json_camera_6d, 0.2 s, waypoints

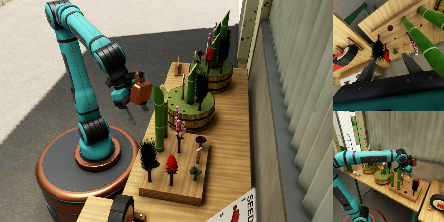R -98 14 1040, 38 83 41, 47 -55 69, 76. Camera 971, 0 -79 -62
{"arm": {"position": [-0.098, 0.014, 1.040], "rotation": [-0.797, 0.070, 0.599, 0.470, -0.550, 0.690], "gripper": 0.076}}

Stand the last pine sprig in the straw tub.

{"arm": {"position": [-0.077, 0.078, 0.997], "rotation": [-0.787, 0.058, 0.614, 0.494, -0.536, 0.685], "gripper": 0.076}}
